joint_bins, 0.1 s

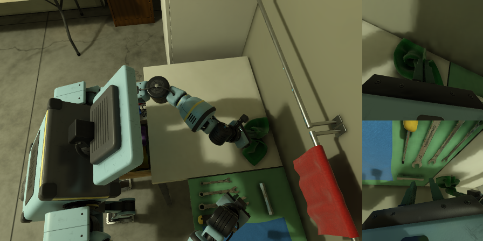R joints 125 51 -73 95 83 -70 13, 660 -244 231, 51 31 -80, -52 85 0, 33. L joints 136 1 -103 56 52 -62 -98, 798 24 218, 82 10 -57, 18 -98 9, 3. Torso joints 253. Base. Camera 425 -345 1212, 6 44 -90, 99 -16 -1

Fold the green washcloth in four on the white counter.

128 125 128 125 127 128 127 77 128 131 132 131 128 127 137 1 128 128 128 128
